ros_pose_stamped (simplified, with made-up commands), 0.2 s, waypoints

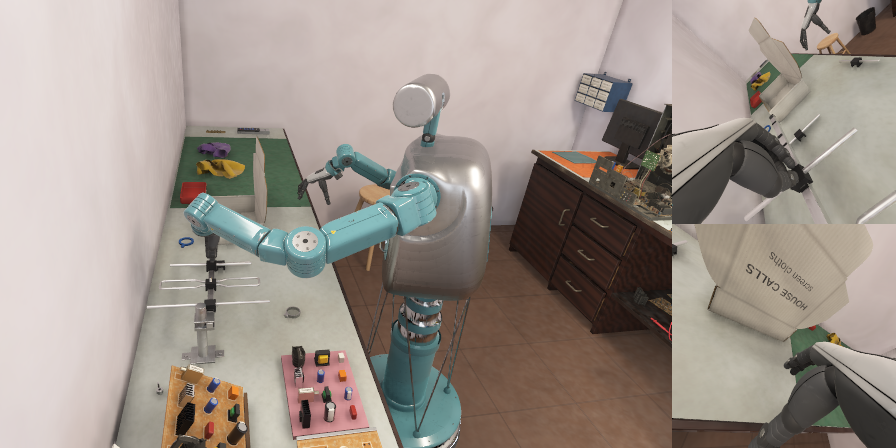R 492 -282 102, 0 0 -100, 100 0 0, 96, tips 15 -12 123, 21 106 124, 4 106 125. L 600 318 157, -1 0 -100, -48 88 0, 4, tips 15 -38 124, 21 -56 124, 4 -58 125. Base. Camera 22 1313 886, 20 -86 -47, -96 -27 9
right_pose: {position: {x: 0.4918, y: -0.2820, z: 0.1025}, orientation: {x: 0.707, y: 0.707, z: 0.001, w: 0.000}}
right_gripper: {position: 0.0960}
right_thumb: {thumb_x: 0.0150, thumb_y: -0.0120, thumb_z: 0.1231}
right_index: {index_x: 0.0212, index_y: 0.1056, index_z: 0.1243}
right_middle: {middle_x: 0.0040, middle_y: 0.1063, middle_z: 0.1253}
left_pose: {position: {x: 0.5997, y: 0.3184, z: 0.1575}, orientation: {x: 0.249, y: -0.968, z: -0.001, w: 0.004}}
left_gripper: {position: 0.0044}
left_thumb: {thumb_x: 0.0153, thumb_y: -0.0376, thumb_z: 0.1235}
left_index: {index_x: 0.0210, index_y: -0.0556, index_z: 0.1244}
left_middle: {middle_x: 0.0040, middle_y: -0.0585, middle_z: 0.1249}
base: {forward: 0.0000, left: 0.0000, turn_left: 0.000}

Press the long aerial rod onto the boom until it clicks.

right_pose: {position: {x: 0.4923, y: -0.2814, z: 0.1022}, orientation: {x: 0.707, y: 0.707, z: 0.000, w: 0.000}}
left_pose: {position: {x: 0.5997, y: 0.3184, z: 0.1575}, orientation: {x: 0.249, y: -0.968, z: -0.001, w: -0.001}}
left_gripper: {position: 0.0000}
left_thumb: {thumb_x: 0.0153, thumb_y: -0.0429, thumb_z: 0.1225}
left_index: {index_x: 0.0210, index_y: -0.0518, index_z: 0.1238}
left_middle: {middle_x: 0.0040, middle_y: -0.0561, middle_z: 0.1249}
base: {forward: -0.0002, left: -0.0002, turn_left: 0.000}
